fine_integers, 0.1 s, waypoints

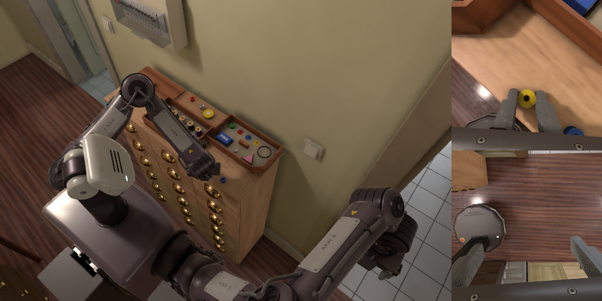R 348 -529 279, 0 0 -100, 0 -100 0, 110. L 446 56 18, 40 26 -88, 54 -84 0, 22. Base. Camera -11 -400 1087, 44 35 -83, 59 -80 -2
34845,-52942,27873,-31395,-3,36,11000,44650,5562,1775,-27950,-8276,-7169,2162,0,0,0

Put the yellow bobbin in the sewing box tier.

34822,-52894,27889,-31404,-2,21,11000,45348,5459,3275,-27980,-8274,-7072,1743,69,-21,-7
